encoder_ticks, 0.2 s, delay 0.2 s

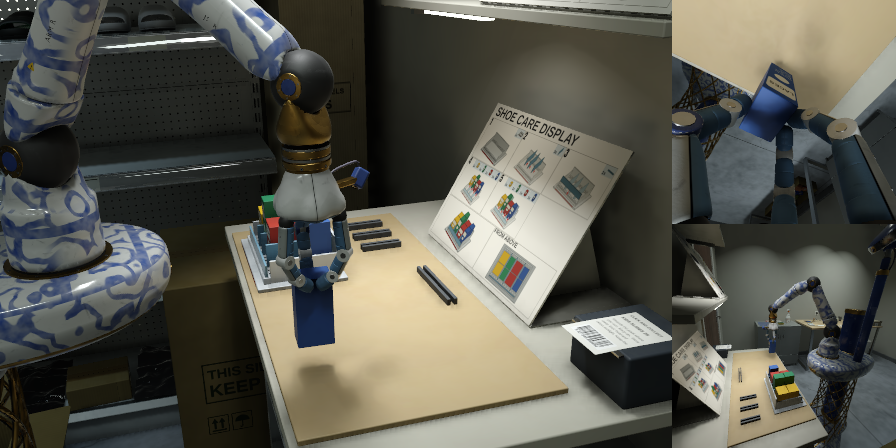R joints 49 24 1 107 -1 50 53, 353 -327 1017, 0 0 -100, -19 -98 0, 27, tips 0 -42 146, 9 6 146, -9 6 146. Torso joints 594. Base. Camera 62 -1067 1388, 38 86 -35, 91 -42 -4
2603,2316,2058,3261,2041,2613,2653,27,0,-42,146,9,6,146,-9,6,146,594,0,0,2048

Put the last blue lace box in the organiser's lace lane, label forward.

2591,2183,2153,3282,2023,2732,2323,12,0,-37,146,8,2,145,-8,3,145,594,0,0,2048
